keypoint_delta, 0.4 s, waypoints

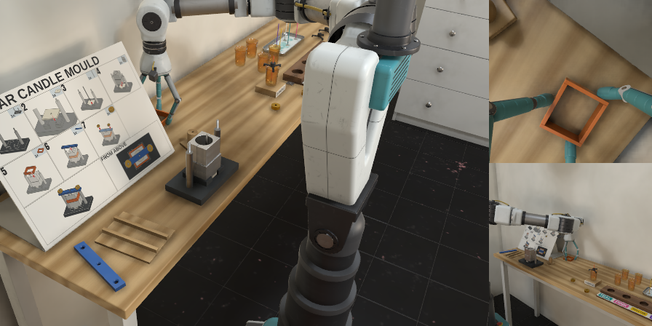R -201 705 1159, 0 100 0, -91 0 42, 69, tips 0 -31 200, 40 23 200, -40 23 200. Base. Camera 718, 4 59 81, 100 -6 0

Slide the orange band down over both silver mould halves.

R500500500486500507514500493t500509498i488495498m511495498
